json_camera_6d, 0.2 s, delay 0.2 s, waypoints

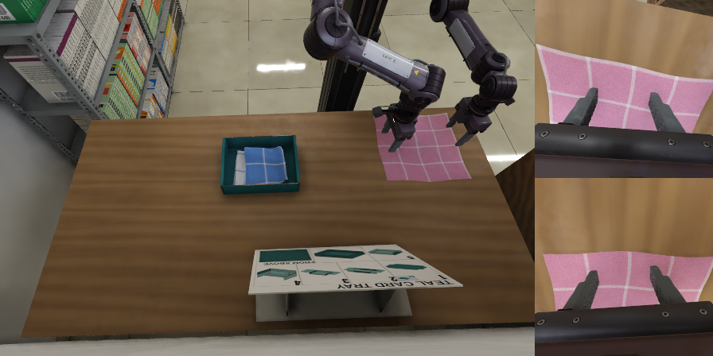R 415 -131 984, 2 47 88, -11 -88 47, 69. L 644 -153 991, 0 47 88, 11 88 -47, 69. Base. Camera 871, -2 -47 -88
{"right": {"position": [0.415, -0.131, 0.984], "rotation": [-0.994, 0.101, -0.033, -0.105, -0.879, 0.465], "gripper": 0.069}, "left": {"position": [0.644, -0.153, 0.991], "rotation": [0.994, -0.097, 0.047, 0.108, 0.876, -0.470], "gripper": 0.069}, "base": [0.000, 0.000, 0.000]}

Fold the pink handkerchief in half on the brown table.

{"right": {"position": [0.414, -0.125, 1.017], "rotation": [-1.000, 0.015, 0.016, -0.006, -0.883, 0.469], "gripper": 0.069}, "left": {"position": [0.653, -0.129, 1.014], "rotation": [1.000, -0.023, -0.013, 0.015, 0.883, -0.468], "gripper": 0.069}, "base": [0.000, 0.000, 0.000]}
